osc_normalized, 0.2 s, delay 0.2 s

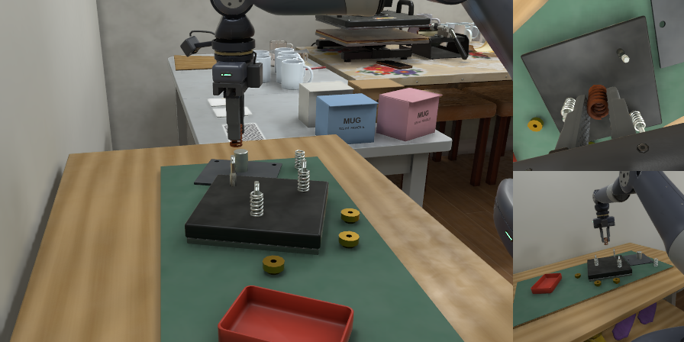R 660 144 172, -1 -1 -100, 0 -100 1, 21. Base. Camera 465 999 444, 17 -91 -37, -98 -18 0

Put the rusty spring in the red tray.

[-0.109, 0.269, 0.001, 0.000, 0.000, 0.000, 1.00, 0.000, 0.000, 0.000]
